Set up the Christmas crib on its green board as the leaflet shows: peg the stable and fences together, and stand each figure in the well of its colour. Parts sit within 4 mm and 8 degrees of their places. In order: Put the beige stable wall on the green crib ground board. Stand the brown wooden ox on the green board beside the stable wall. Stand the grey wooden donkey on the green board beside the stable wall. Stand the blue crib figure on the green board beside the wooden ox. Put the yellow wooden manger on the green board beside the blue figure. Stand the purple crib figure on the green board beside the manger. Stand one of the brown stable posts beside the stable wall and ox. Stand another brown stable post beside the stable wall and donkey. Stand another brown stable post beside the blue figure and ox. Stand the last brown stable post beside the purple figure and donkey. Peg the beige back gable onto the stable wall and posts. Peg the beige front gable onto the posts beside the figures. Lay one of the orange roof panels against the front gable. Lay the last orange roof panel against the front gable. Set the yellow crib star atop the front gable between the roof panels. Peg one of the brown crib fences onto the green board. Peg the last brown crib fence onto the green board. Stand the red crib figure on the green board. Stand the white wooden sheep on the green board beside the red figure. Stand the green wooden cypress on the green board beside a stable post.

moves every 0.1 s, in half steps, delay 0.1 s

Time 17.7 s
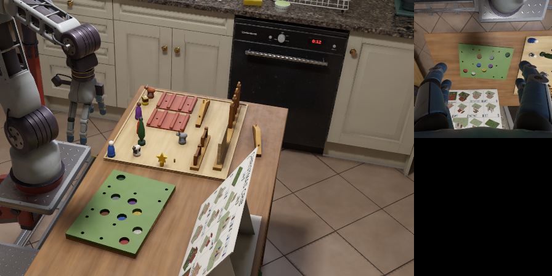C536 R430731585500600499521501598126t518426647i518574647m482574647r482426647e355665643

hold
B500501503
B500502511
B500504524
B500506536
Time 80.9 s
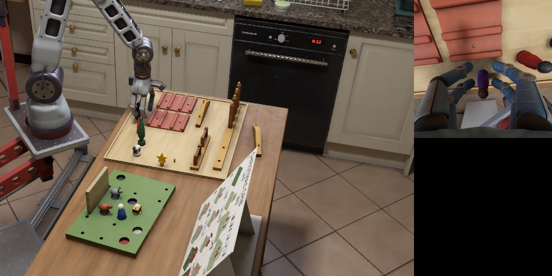C536 R458801711501600500471500404034t518475647i518525646m482525646r482476646e400664704

hold
hold
Rm500497501r500504501
Rm500493498r500507498
Rm500492498r500508498
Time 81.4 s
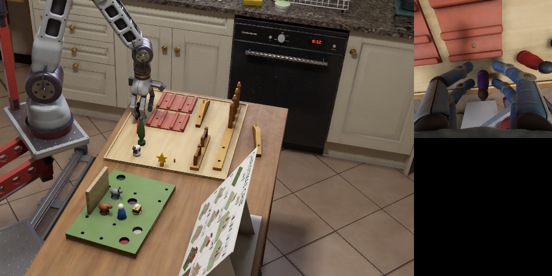C536 R458801711501600500471500404034t518475647i518525646m482523647r482478647e399664704

Rm500492498r500508498
Rm500494499r500506499
Rm500493498r500507498
hold
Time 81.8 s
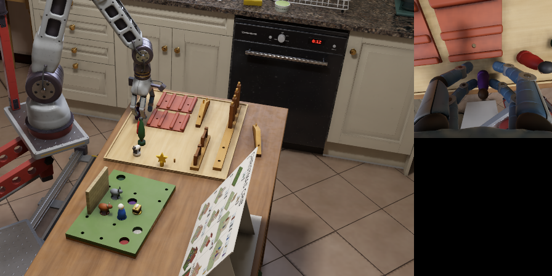C536 R458801711501600500471500404034t518475647i518525646m482518645r482482646e399664704

hold
hold
R500490500
R500476500500498500500
R501448494500492500500
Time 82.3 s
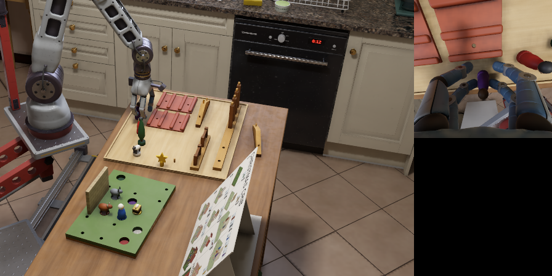C536 R458800711501600500471500404034t518475647i518525646m482518645r482482645e398664704

R503422483500486500500
R506402455500472500500
R510398426500456500500
R512410395500438500500
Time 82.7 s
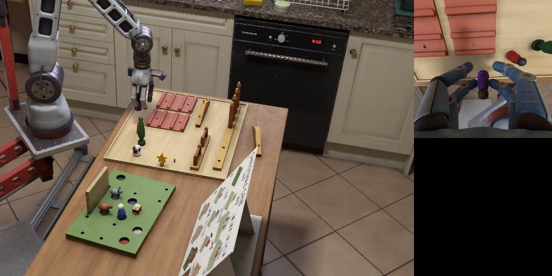C536 R458784705501600500485500401034t518475647i518525646m482518645r482482645e383661701

R513430379500426500500
R513454370497416501500
R511468371497412501500
R507480373497408501500
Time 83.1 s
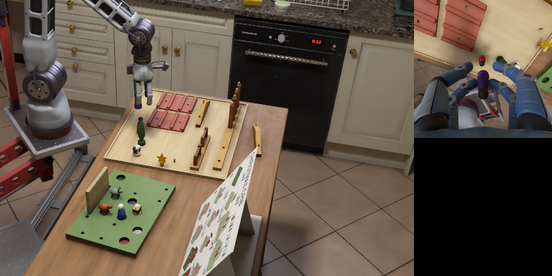C536 R460771681501600500536500407034t518475647i518525646m482518645r482482645e380661698

R506488375497406501500
R504494378498404499500
R502498382497404501500
R498500384497404501500
